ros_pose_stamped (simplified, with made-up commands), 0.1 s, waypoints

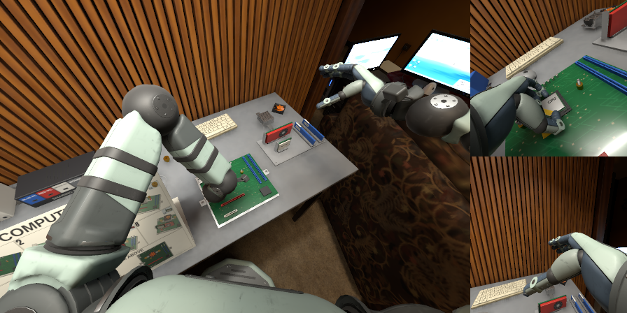R 529 -150 397, 26 83 -50, 94 -8 34, 81, tips 13 -10 103, 18 89 104, 3 90 105, -11 90 102. L 462 77 24, 21 -32 -92, -83 -56 0, 21, tips 14 -16 92, 14 -60 92, 6 -38 53, -9 -36 46. Base. Head 7 54. Camera 126 7 652, 58 7 -81, 12 -99 0
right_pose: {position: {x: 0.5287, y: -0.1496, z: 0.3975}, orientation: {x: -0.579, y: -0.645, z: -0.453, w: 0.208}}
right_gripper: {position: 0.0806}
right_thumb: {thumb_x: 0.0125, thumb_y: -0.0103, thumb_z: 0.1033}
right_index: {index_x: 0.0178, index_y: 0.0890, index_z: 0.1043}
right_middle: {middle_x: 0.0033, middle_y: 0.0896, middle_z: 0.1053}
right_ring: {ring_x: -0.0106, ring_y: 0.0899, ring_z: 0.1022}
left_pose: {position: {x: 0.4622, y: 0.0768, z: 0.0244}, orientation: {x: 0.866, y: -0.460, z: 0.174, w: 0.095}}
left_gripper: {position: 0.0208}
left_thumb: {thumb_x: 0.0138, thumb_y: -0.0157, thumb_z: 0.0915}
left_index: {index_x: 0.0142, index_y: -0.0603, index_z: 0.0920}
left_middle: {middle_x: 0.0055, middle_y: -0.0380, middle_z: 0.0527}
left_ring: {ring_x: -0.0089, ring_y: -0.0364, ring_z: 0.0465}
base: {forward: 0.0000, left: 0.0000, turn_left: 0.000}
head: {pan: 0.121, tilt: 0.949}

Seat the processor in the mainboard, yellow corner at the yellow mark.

right_pose: {position: {x: 0.5289, y: -0.1492, z: 0.3975}, orientation: {x: -0.579, y: -0.646, z: -0.453, w: 0.207}}
left_pose: {position: {x: 0.4619, y: 0.0788, z: 0.0249}, orientation: {x: 0.868, y: -0.457, z: 0.170, w: 0.093}}
left_gripper: {position: 0.0057}
left_thumb: {thumb_x: 0.0145, thumb_y: -0.0245, thumb_z: 0.0888}
left_index: {index_x: 0.0153, index_y: -0.0511, index_z: 0.0886}
left_middle: {middle_x: 0.0056, middle_y: -0.0375, middle_z: 0.0530}
left_ring: {ring_x: -0.0089, ring_y: -0.0364, ring_z: 0.0464}
base: {forward: -0.0002, left: -0.0004, turn_left: 0.000}
head: {pan: 0.128, tilt: 0.939}
